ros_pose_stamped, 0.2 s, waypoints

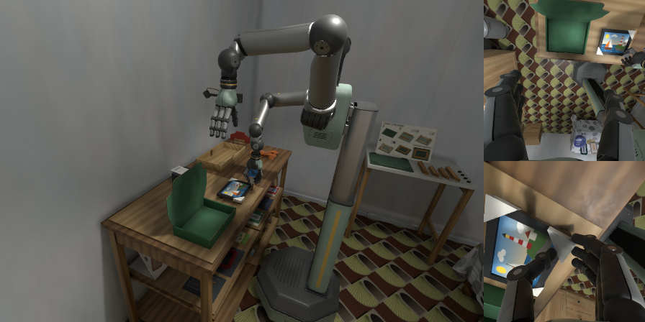R 384 41 82, 4 1 -100, -85 -52 -4, 22, tips 0 -21 145, 23 20 147, 0 19 147, -23 18 146. L 366 446 522, 0 0 -100, 0 -100 0, 126, tips 0 76 145, 23 -74 147, 0 -74 147, -23 -74 147. Base. Camera -11 1222 798, 33 -84 -43, -92 -40 6
right_pose: {position: {x: 0.3843, y: 0.0406, z: 0.0815}, orientation: {x: -0.873, y: 0.487, z: -0.015, w: 0.015}}
right_gripper: {position: 0.0221}
right_thumb: {thumb_x: 0.0000, thumb_y: -0.0211, thumb_z: 0.1449}
right_index: {index_x: 0.0230, index_y: 0.0197, index_z: 0.1468}
right_middle: {middle_x: 0.0000, middle_y: 0.0187, middle_z: 0.1469}
right_ring: {ring_x: -0.0230, ring_y: 0.0184, ring_z: 0.1463}
left_pose: {position: {x: 0.3663, y: 0.4465, z: 0.5224}, orientation: {x: 1.000, y: 0.000, z: -0.001, w: 0.001}}
left_gripper: {position: 0.1261}
left_thumb: {thumb_x: 0.0000, thumb_y: 0.0757, thumb_z: 0.1449}
left_index: {index_x: 0.0230, index_y: -0.0741, index_z: 0.1465}
left_middle: {middle_x: 0.0000, middle_y: -0.0741, middle_z: 0.1465}
left_ring: {ring_x: -0.0230, ring_y: -0.0741, ring_z: 0.1465}
base: {forward: 0.0000, left: 0.0000, turn_left: 0.000}

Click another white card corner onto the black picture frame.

right_pose: {position: {x: 0.3832, y: 0.0406, z: 0.0748}, orientation: {x: -0.873, y: 0.487, z: -0.015, w: 0.015}}
right_gripper: {position: 0.0190}
right_thumb: {thumb_x: 0.0000, thumb_y: -0.0189, thumb_z: 0.1444}
right_index: {index_x: 0.0230, index_y: 0.0170, index_z: 0.1461}
right_middle: {middle_x: 0.0000, middle_y: 0.0177, middle_z: 0.1467}
right_ring: {ring_x: -0.0230, ring_y: 0.0184, ring_z: 0.1465}
left_pose: {position: {x: 0.3666, y: 0.4463, z: 0.5224}, orientation: {x: 1.000, y: 0.000, z: -0.001, w: 0.000}}
base: {forward: 0.0001, left: 0.0008, turn_left: 0.000}
